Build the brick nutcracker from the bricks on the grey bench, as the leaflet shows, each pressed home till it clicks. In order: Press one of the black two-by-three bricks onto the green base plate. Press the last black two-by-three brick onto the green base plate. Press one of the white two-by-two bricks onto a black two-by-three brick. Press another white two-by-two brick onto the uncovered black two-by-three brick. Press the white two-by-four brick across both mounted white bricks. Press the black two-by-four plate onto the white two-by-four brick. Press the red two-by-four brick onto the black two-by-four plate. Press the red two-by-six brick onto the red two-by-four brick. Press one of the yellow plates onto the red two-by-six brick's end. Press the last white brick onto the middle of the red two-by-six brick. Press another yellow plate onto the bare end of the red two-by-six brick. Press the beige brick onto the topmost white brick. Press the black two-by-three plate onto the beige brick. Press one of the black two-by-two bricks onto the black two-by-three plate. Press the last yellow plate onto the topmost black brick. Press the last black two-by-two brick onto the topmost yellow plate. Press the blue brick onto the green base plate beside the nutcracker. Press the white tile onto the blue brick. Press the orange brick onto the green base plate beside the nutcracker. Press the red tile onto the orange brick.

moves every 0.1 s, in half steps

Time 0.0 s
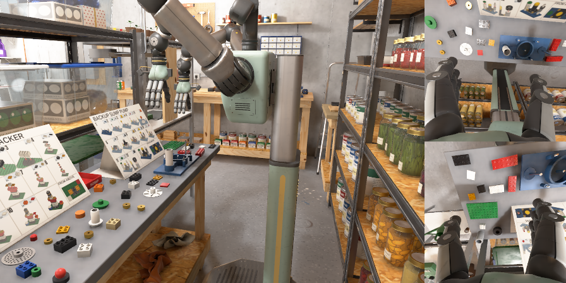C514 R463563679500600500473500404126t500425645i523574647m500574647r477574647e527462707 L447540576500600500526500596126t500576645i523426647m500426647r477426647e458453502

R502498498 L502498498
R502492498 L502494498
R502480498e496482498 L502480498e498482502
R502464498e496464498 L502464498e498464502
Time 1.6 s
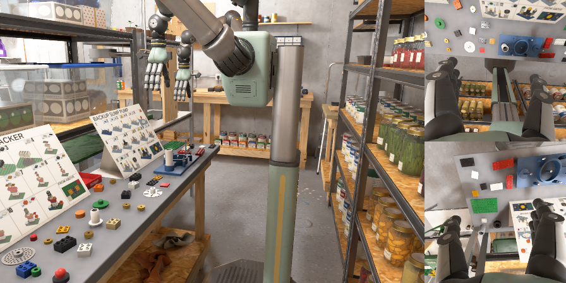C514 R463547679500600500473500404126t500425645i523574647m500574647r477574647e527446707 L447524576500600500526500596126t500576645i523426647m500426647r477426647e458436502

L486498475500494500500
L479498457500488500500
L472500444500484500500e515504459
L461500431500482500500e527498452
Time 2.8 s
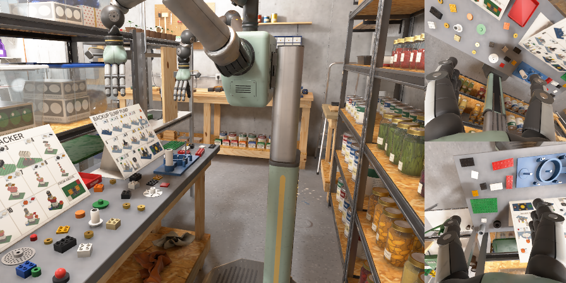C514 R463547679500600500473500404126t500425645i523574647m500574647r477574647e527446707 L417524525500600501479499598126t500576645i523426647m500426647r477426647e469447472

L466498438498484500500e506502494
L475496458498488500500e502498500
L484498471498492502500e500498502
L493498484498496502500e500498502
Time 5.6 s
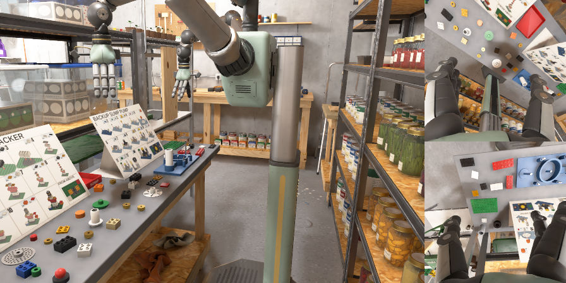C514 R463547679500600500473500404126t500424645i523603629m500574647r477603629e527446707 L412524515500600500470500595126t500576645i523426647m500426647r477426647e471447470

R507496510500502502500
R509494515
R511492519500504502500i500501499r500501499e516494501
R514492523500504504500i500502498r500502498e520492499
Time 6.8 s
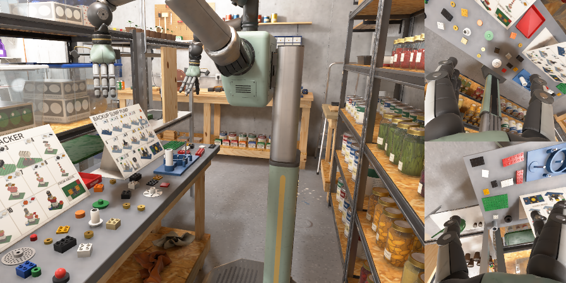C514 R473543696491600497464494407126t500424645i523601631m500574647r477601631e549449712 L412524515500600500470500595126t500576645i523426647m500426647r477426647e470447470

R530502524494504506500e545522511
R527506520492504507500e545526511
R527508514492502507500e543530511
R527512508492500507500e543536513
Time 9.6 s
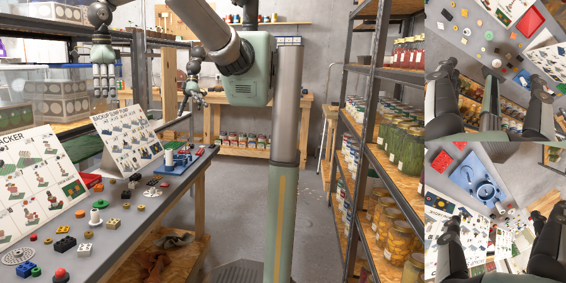C514 R473559637494588452570469435126t500424645i523601631m500574647r477601631e531496724 L412524515500600500470500595126t500576645i523426647m500426647r477426647e470447470

R511502483517470507500e449460486
R511502491518472505500e451456485
R510502499518474505500e457454481
R508502505518476505500e465452482
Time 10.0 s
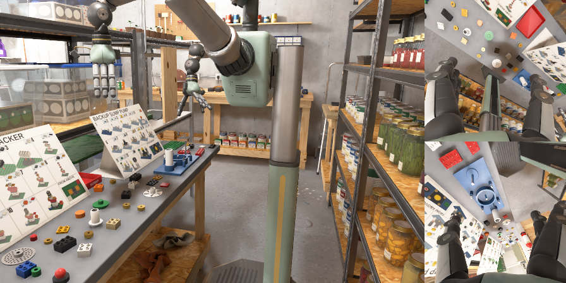C514 R475560635499593462582479447126t500424645i523601631m500574647r477601631e521486720 L412524515500600500470500595126t500576645i523426647m500426647r477426647e470447470

R509502509520478505500e465454480
R509502513520480505500e471452480
R509500517518482503500e479452481
R508498522518484503500e480454479
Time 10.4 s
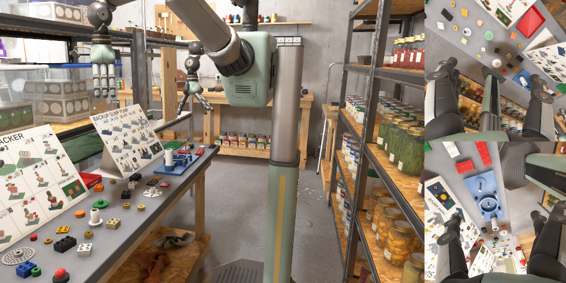C514 R476561639501598478591490460126t500424645i523601631m500574647r477601631e515476716 L412524515500600500470500595126t500576645i523426647m500426647r477426647e471447470

R508498522518486503500e482456479
R506498522516488501500e485462481
R504498524514490501500e489466481
R504496524514490501500e491466483
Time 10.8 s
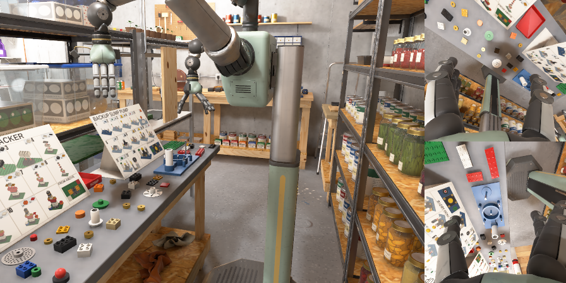C514 R477561645501599490594496467126t500424645i523601631m500574647r477601631e513467712 L412524515500600500470500595126t500576645i523426647m500426647r477426647e471447470

R506496522512492501500e493472482
R505496518510494501500e495474486
R505496516510494501500e495478488
R503496514508496501500e495482488
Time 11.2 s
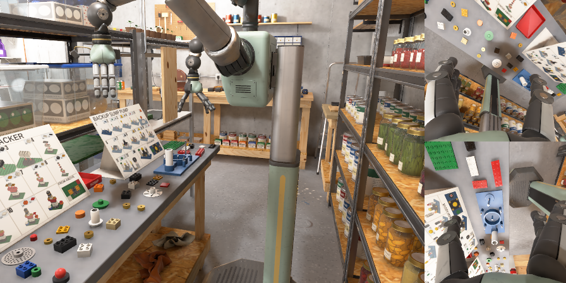C514 R477560648500600497596499471126t500424645i523601631m500574647r477601631e512461709 L412524515500600500470500595126t500576645i523426647m500426647r477426647e471447470

R503496510506498500500e495488492
R503496508e498492494
hold
hold
hold
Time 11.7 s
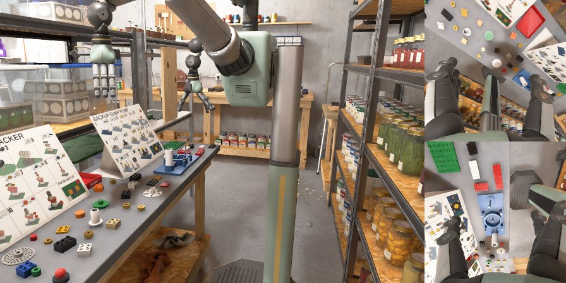C514 R477560650500600500596499472126t500424645i523601631m500574647r477601631e512459708 L412524515500600500470500595126t500576645i523426647m500426647r477426647e470447470

hold
hold
R504498500
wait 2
R495502488t500501500m500499500
R486504477500498502500t500505500m500495500
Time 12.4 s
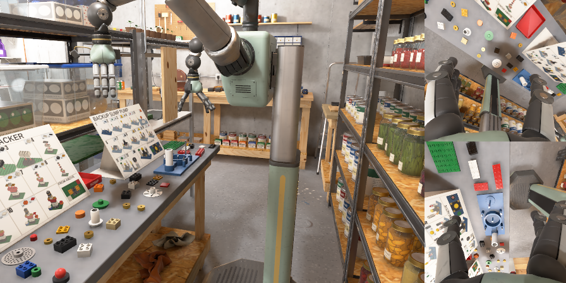C514 R477560649500600500596500472126t500425645i523601631m500573647r477601631e511459708 L412524515500600500470500595126t500576645i523426647m500426647r477426647e470447470

R477508463t500508500m500492500
R468510450498500500500t500510500m500490500
R459514437496500500500t500510500m500490500
R450516423494500502500t500509500m500490500e428504441
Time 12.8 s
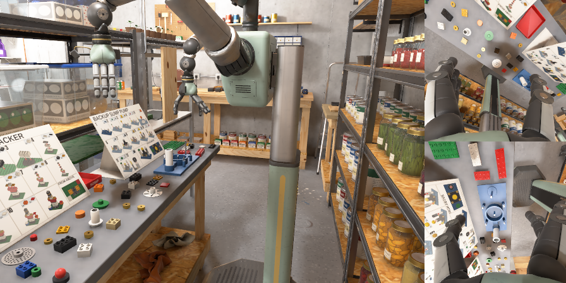C514 R470562638500600498596500473109t500435645i523601631m500562647r477601631e499459700 L412524515500600500470500595126t500576645i523426647m500426647r477426647e470447470

R444520416494500502500t500507499m500490499e425506431
R440522410494500502500t500506499m500489499
R439522408494500504500t500506500m500489500
R439522408494500504500t500507500m500489500
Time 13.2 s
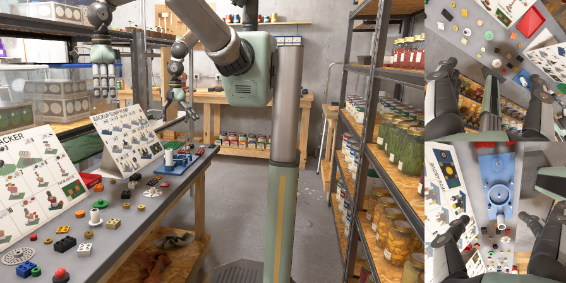C514 R457567618499600495596500473089t500443645i523601630m500549646r477601630e483462683 L412524515500600500470500595126t500576645i523426647m500426647r477426647e471447470

R437526408492498505500t500508500m500489500
R437528408492498505500t500509500m500488500e448532423
R439530408492500505500t500509500m500488500e454532419
R442530410492500503500t500509500m500489500e460534421
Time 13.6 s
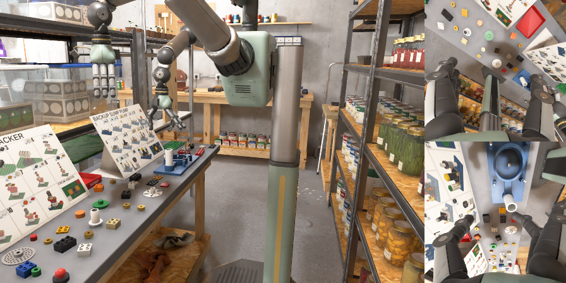C514 R443574597497599490596500474067t500451645i523601630m500536647r477601630e471469665 L412524515500600500470500595126t500576645i523426647m500426647r477426647e471447470

R442536412492500503500t500509500m500495500e464542420
R442542416492500505500t500509500m500496500e470546420
R444550422492500505500t500509500
R451556431494498504500t500510500
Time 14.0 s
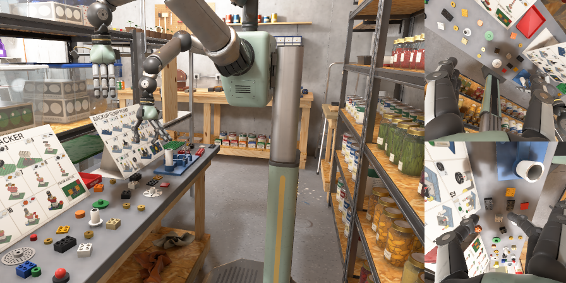C514 R430583577496599484596499474051t500461645i523601630m500530647r477601630e465479647 L412524515500600500470500595126t500576645i523426647m500426647r477426647e471447470

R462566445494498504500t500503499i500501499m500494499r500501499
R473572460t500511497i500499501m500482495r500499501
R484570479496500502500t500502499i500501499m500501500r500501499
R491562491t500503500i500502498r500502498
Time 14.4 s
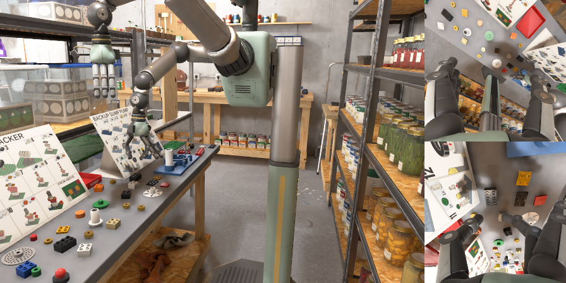C514 R423599566496598481597500474032t500469644i523600631m500519644r477600631e463492636 L412524515500600501470500595126t500576645i523426647m500426647r477426647e471447470

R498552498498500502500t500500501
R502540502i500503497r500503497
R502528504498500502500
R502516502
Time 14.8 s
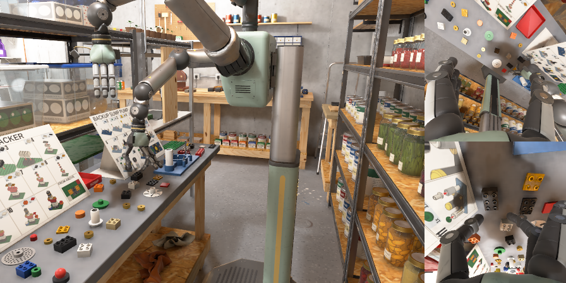C514 R422608566495598480597500474042t500469645i523600631m500529646r477600631e463499634 L412524515500600500470500595126t500576645i523426647m500426647r477426647e471447470

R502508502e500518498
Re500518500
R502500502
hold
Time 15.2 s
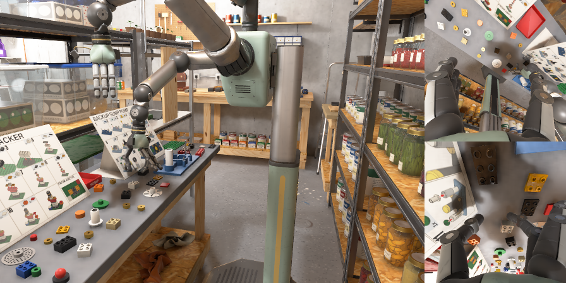C514 R422610566495598480597500474042t500469645i523600631m500529646r477600631e463501635 L412524515500600501470500595126t500576645i523426647m500426647r477426647e471447470

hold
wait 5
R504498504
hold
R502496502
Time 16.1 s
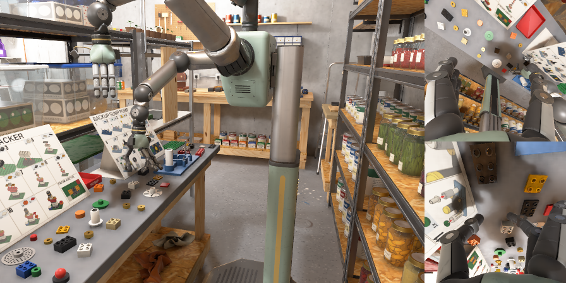C514 R422610566495598480597500474042t500469645i523600631m500529646r477600631e463501635 L412524515500600501470500595126t500576645i523426647m500426647r477426647e471447470

hold
R504496500t500498500m500502500
R508490495
R513482489
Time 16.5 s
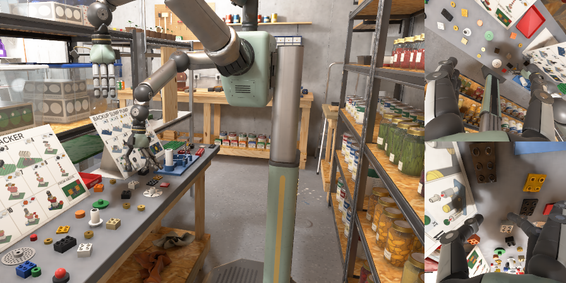C514 R423609566495598480597500474044t500468645i523600631m500530646r477600631e463501635 L412524515500600500470500595126t500576645i523426647m500426647r477426647e471447470

R525484478500502500500
R536488465
R547492455500504500500
R552496448
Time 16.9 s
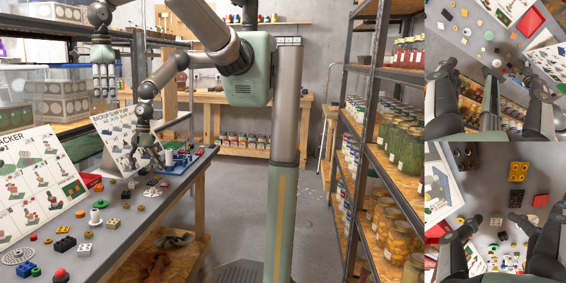C514 R428606560494598480596500473045t500468645i523600631m500530646r477600631e463500632 L412524515500600500470500595126t500576645i523426647m500426647r477426647e471447470

R554500446500504500500
R552500446
R547504455500502500500
R539510461e508534477
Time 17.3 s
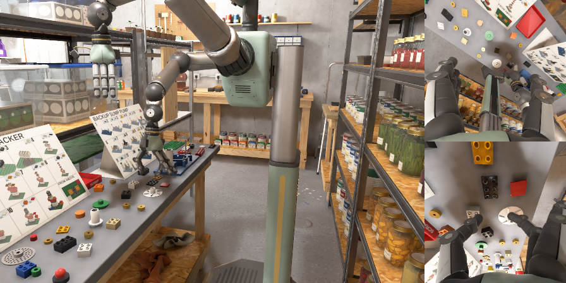C514 R440607548494598480596500471045t500468645i523600631m500530646r477600631e464502625 L412524515500600501470500595126t500576645i523426647m500426647r477426647e471447470

R526516474498502502500e507548489
R517522487e508548495
R508520497500500500500e506534494
R504514502e504524494
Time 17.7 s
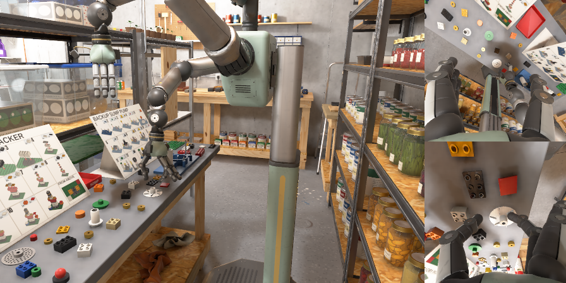C514 R445611543494598480595500470045t500468645i523600631m500530646r477600631e465511623 L412524515500600500470500595126t500576645i523426647m500426647r477426647e470447470

R502506500e504520498
R502502500e504516500
hold
hold
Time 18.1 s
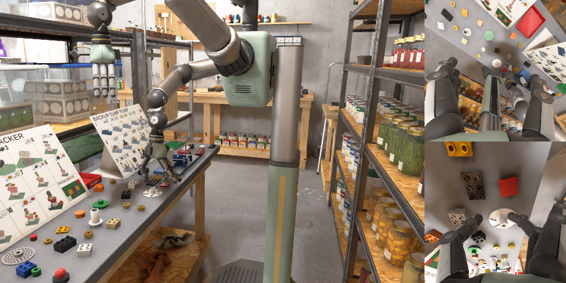C514 R444613543494598480595500470045t500468645i523600631m500530646r477600631e466514624 L412524515500600501470500595126t500576645i523426647m500426647r477426647e471447470

hold
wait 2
R502486502t500496500m500504500
R502474502t500493500m500508500
R504464502500498500500t500492500m500508500
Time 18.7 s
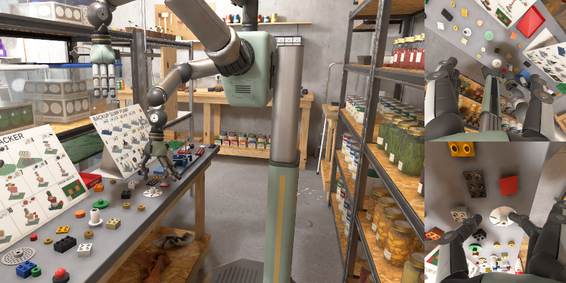C514 R444610543493598480595500470051t500465645i523600631m500534646r477600631e466513624 L412524515500600501470500595126t500576645i523426647m500426647r477426647e470447470

R504460506502494500500
R506460522506484498500
R509464535508474497500
R509472545510468497500
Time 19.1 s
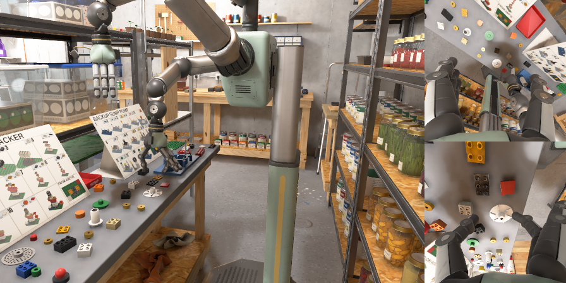C514 R445602547496598483598500481061t500460645i523600631m500539646r477600631e464507627 L412524515500600501470500595126t500576645i523426647m500426647r477426647e470447470

R509480549510466497500
R509484549510468499500
R509486547508472499500
R509490539506478500500
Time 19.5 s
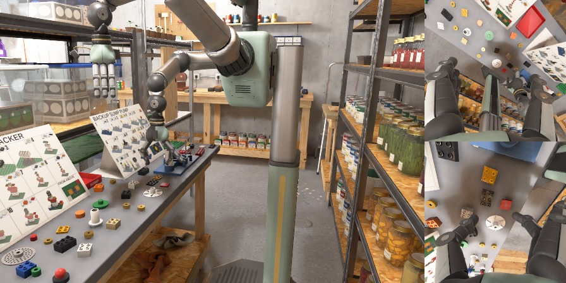C514 R447598558500599489600500506062t500459645i523600631m500539646r477600631e463501632 L412524515500600501470500595126t500576645i523426647m500426647r477426647e470447470

R506492534506482500500
R508492526504488500500
R505494518502494500500
R503496512502496500500
